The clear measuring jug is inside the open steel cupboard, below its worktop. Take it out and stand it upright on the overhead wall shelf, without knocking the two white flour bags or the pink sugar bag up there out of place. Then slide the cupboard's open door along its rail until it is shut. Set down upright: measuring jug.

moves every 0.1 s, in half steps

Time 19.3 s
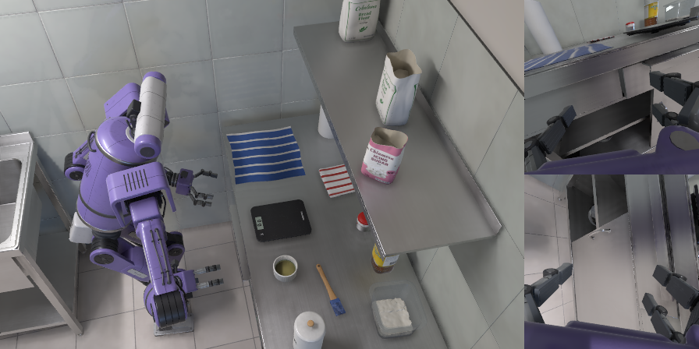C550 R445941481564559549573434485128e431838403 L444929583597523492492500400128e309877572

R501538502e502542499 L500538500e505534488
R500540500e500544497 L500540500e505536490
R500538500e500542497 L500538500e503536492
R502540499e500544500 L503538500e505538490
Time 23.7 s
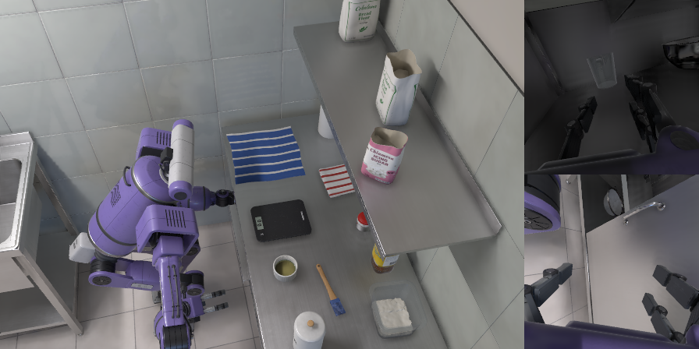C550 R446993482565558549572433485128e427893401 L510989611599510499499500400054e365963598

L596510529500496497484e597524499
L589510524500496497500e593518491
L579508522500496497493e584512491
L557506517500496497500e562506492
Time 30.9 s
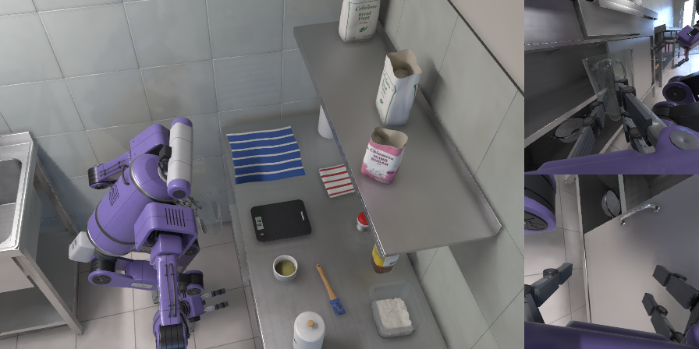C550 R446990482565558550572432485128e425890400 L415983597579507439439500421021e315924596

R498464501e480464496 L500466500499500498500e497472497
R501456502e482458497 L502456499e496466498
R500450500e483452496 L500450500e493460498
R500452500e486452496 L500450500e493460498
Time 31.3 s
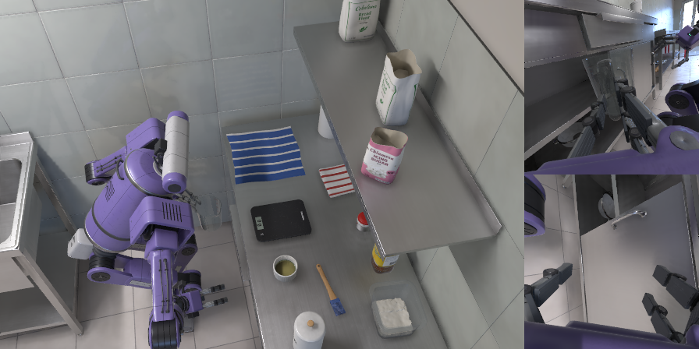C550 R446980482565558549572432484128e421880400 L415973597579507439439500421021e313917596

R500458500499500498500e485458497 L500456500e496464498
R501458502e485460497 L502458499500500497500e496466498
R500458500e487460498 L500458500e496466498
R500458500e490458498 L501458502e496466498
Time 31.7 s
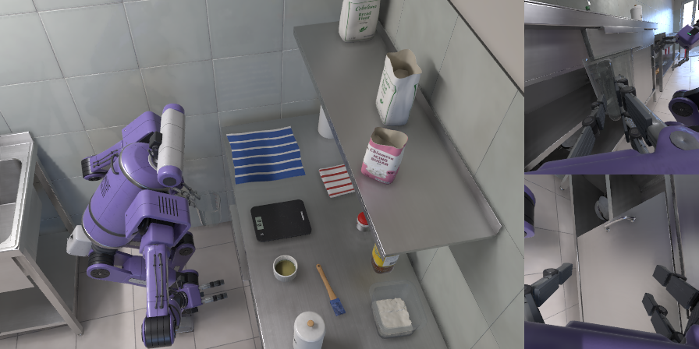C550 R446970482565558549572432485128e418871399 L416963597579506439439501421021e312909596

R500462500e487462498 L501460502e497468500
R500464500e487464498 L500462500e497468500
R500460500e490460498 L499460498e496466498
R502460499e490460498 L500460500e497466497
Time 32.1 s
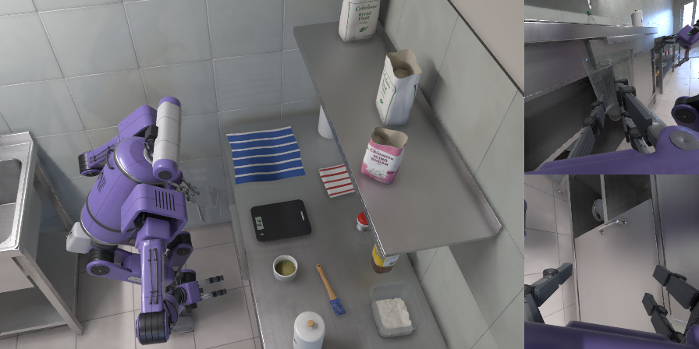C550 R446961482565558549572432485128e416862398 L416954597579507439439501421021e311901596

R502458499e490458498 L501458502e499466498
R501458502e489460499 L501458502e499466498
R501458502e487460498 L500456500e497464500
R500458500e487458498 L502456499e496464498
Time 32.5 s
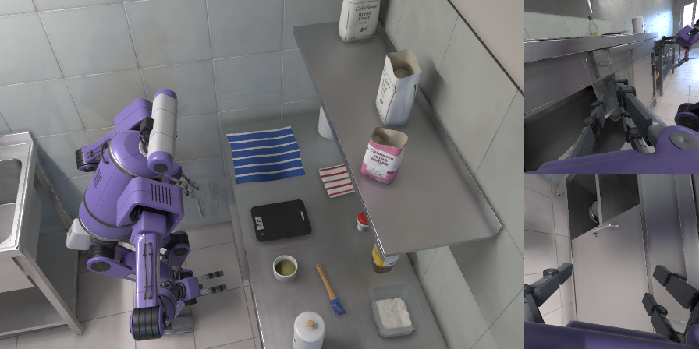C550 R447952482565558549572432485128e414853398 L416945597579506439439501421021e311893595

R499458498e490460498 L502458499e496466498
R502460499502500499500e490462498 L500460500e499468498
R503460500e487462498 L500458500e499466498
R501458502e486460499 L500458500e499464498
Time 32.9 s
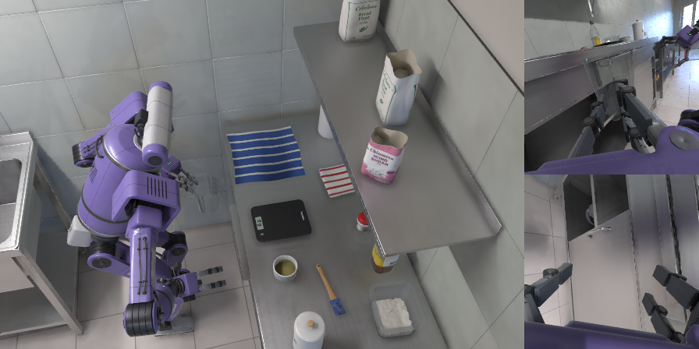C550 R447943482566557550571432484128e411844398 L416936597579506439439501421021e310885595

R500456500e485458497 L500456500e497464500
R500460500e485460497 L500458500e497466500
R500460500e485462497 L500458500e497468500
R500460500e483464499 L501460502e499470498
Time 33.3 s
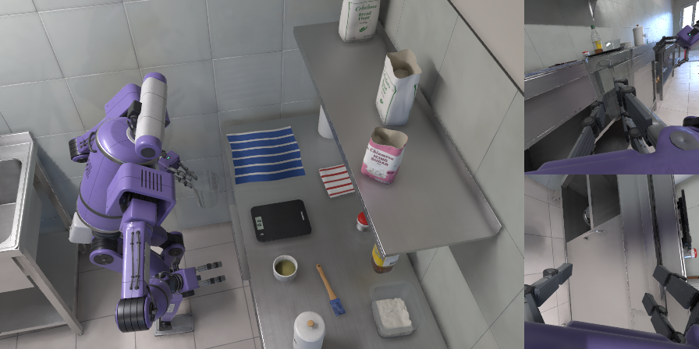C550 R447933482566557550571432484128e408835397 L416926597579506439439501421021e309877595

R500462500e482464497 L500462500e499470498
R500462500e480464498 L500462500e497468500
R500460500e477464498 L500460500e496468501
R497464500e475466498 L499464498e496470501
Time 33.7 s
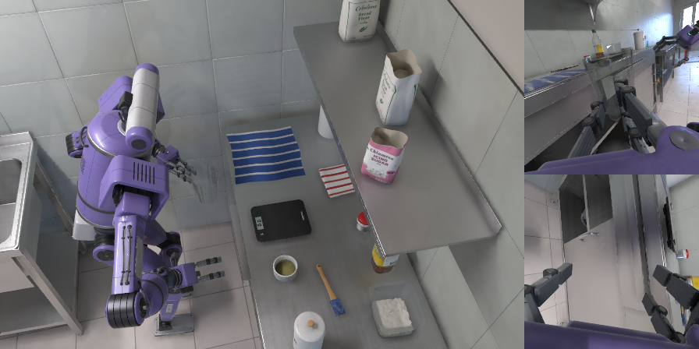C550 R447925482566557550571431484128e403827397 L416918597579506439439501421021e308870595

R496470498e473472499 L497470500e497472500
R497476500e470478499 L497474500e499476498
R497486500498500501500e476486500 L497482500e498482501
R496494498500500503500e484492500 L496494498498502501500e498492501
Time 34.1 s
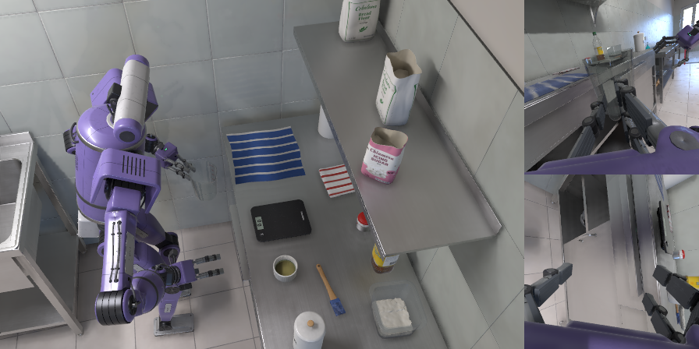C550 R446921482565557549572432485128e397822396 L415913597579506439439501421021e307865595

R496500498500500503500
L500498500500500500500
hold
hold
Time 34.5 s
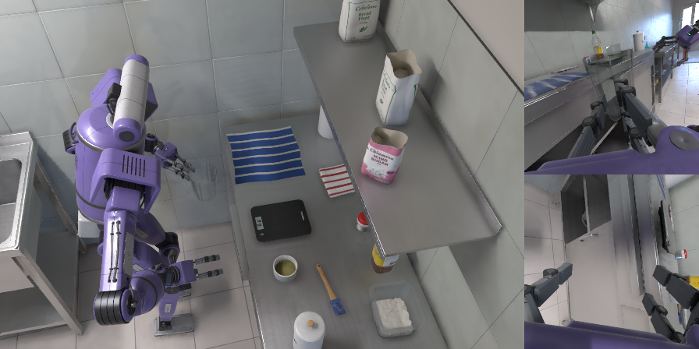C550 R446921482565558549572433485128e396822396 L415914597579507439438500421021e307864595

hold
L502486490499502498500
L506472479499504498500
L508452464499508498500
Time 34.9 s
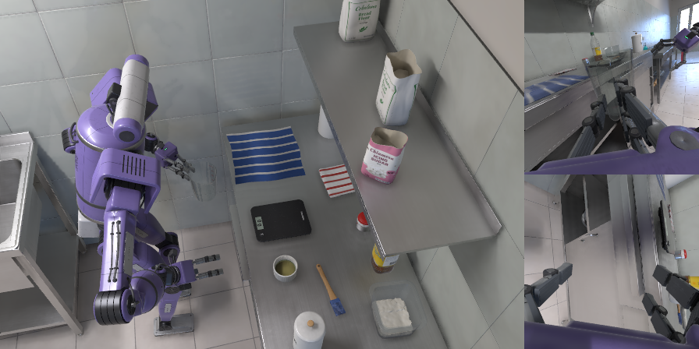C550 R446921482565558549572433485128e397821396 L416910593577507437437500422021e306863595

L511434451499512498500
L513424441499512498500
L515418437497514497500
L523420441497512497500
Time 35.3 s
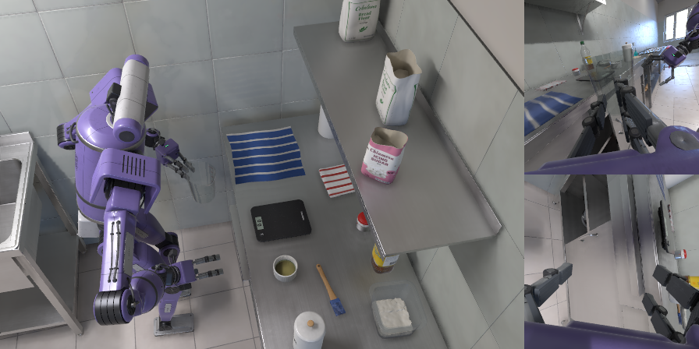C550 R446921482565558549572432485128e397821396 L419893580571507430430500429021e302859596

L535424446499510498500
L554430456499506498500
L569438464
L579442469497502497500
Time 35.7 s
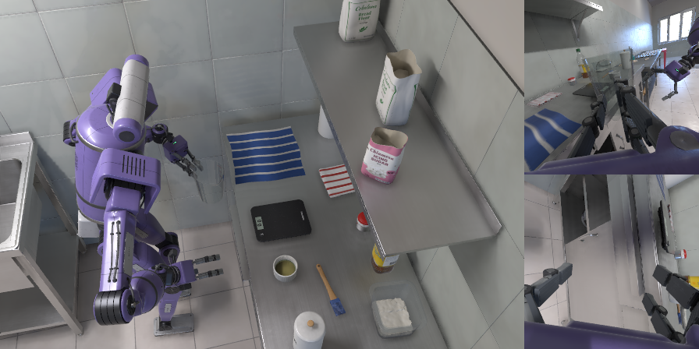C550 R446921482565558549572432485128e397821396 L432879571568507427427500432021e306861603

L583442471
L586442471
L586444471
L586444471e596546544
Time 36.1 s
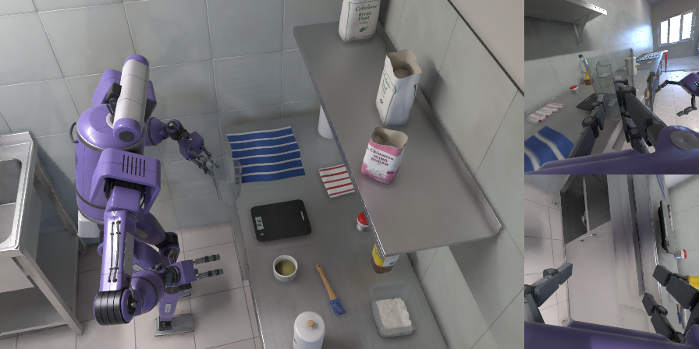C550 R446921482565558549572432485128e397821396 L448868565568507427426500432021e322871614

L586444471e607548535
L586442471e617546526
L587442473e622544514
L586442474e628540501
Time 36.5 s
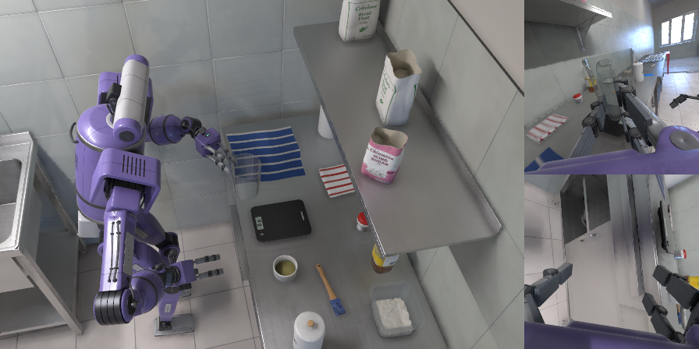C550 R446921482565558549572432485128e397821396 L468854557568506427426500432021e347880620

L584442475e628532493
L575432480499498498500
L562422489
L547414499500496500500
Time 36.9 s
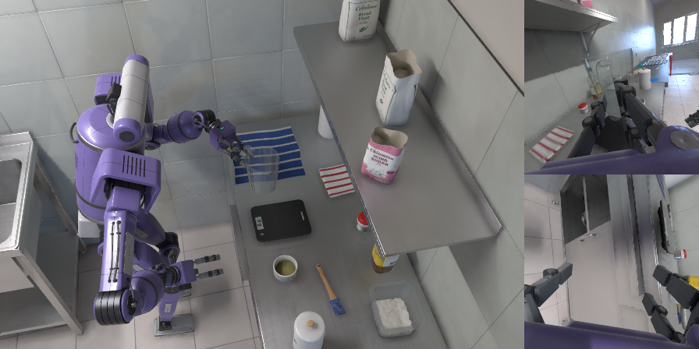C550 R446921482565558549572432485128e397821396 L483839554568507427427500432021e374885620

L536404508
L529398512
L527398513497498497500
L529398512497496497500
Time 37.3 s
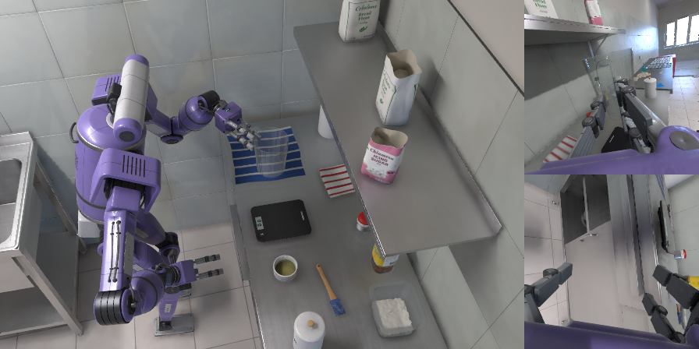C550 R446921482565558549572432485128e397821396 L490817556570507428428500430021e398880624

L529398512499496498500
L527398513499496498500
L526400512
L526404512499498498500
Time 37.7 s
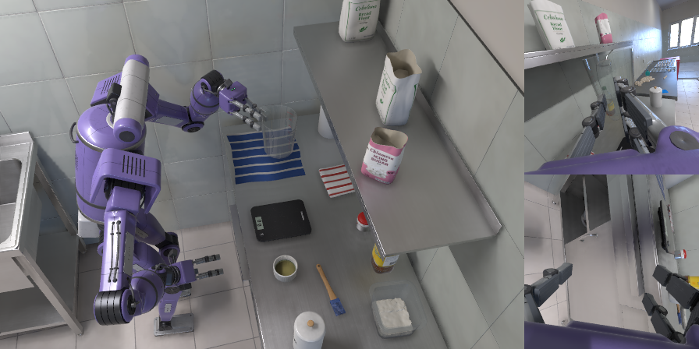C550 R446921482565558549572432485128e397821396 L496795559571507430430500429021e420867629

L522412510499496498500e577436507
L516434507e554452501
L511460504e530470501
L505480503e513488500
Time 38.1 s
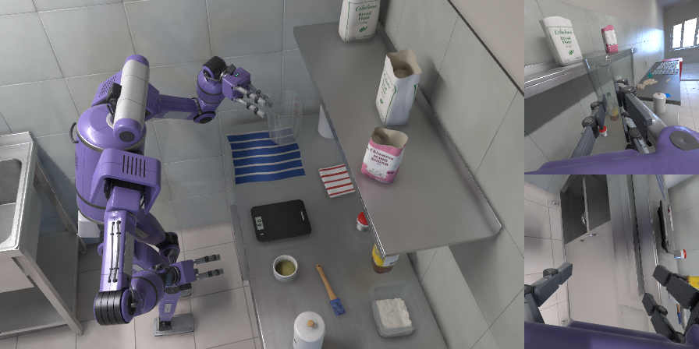C550 R446921482565558549572432485128e397821396 L499783560572507431431500428021e433855631

Le503498497
hold
hold
L503488503
L507470508
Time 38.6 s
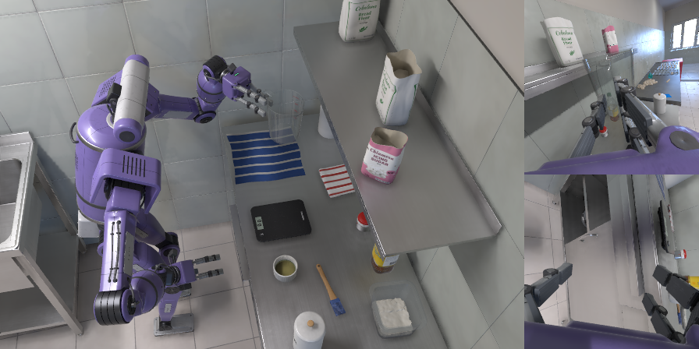C550 R446921482565558549572432485128e397821396 L500781561572506431431500428021e434854631

L512446516
L520428523
L523414527
L525408529e543420508
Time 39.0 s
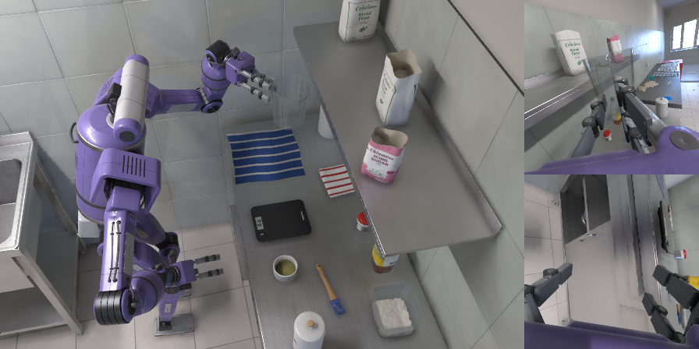C550 R446921482565558549572432485128e397821396 L504766565572507431431500428021e442841634

L525406529e541418505
L526410528e535420504
L535424531499498498500e525432502
L546444535499494498500e517448498
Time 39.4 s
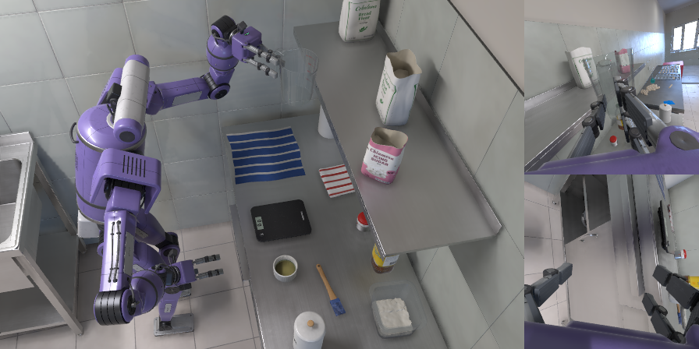C550 R446921482565558549572432485128e397821396 L510747572572507431431500428021e450823635

L558470537499492498500e510470497
L568490539499490498500e507488496
L574500540499490498500e508494493
L575504541499488498500e506494492
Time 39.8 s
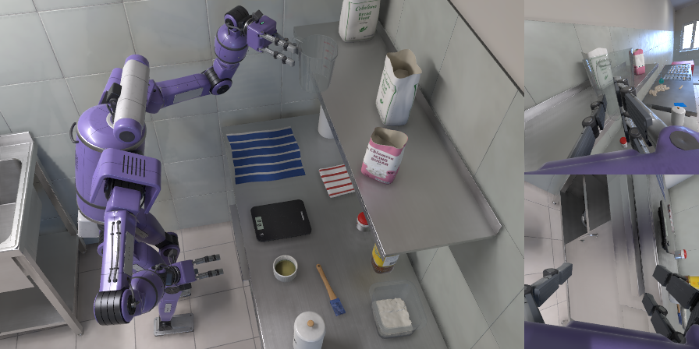C550 R446921482565558549572432485128e397821396 L525744580576507435435500424021e452818634

L575504541499488498500e506492492
L574504540499488498500e509490492
L567508535499490498500e509492492
L556510531500492497500e506496492
